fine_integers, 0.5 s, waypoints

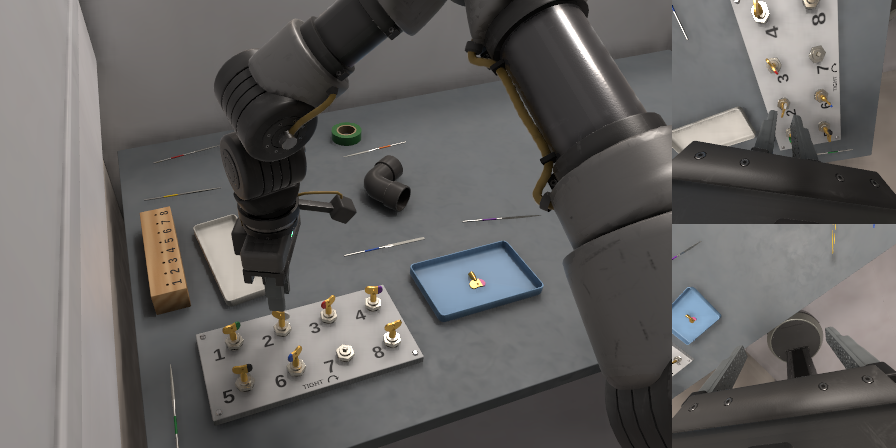R 457 6 230, 0 0 -100, 0 -100 0, 110. L 380 577 89, 0 -1 -100, -100 6 0, 20. Camera -122 465 637, 76 6 -65, 6 -100 -1
45698,645,23020,31411,1,-4,11000,38000,57670,8882,21457,-22889,47,2035

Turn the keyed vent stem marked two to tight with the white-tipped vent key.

45675,592,23023,31411,-3,-7,11000,37999,57547,5498,21286,-23121,79,2035
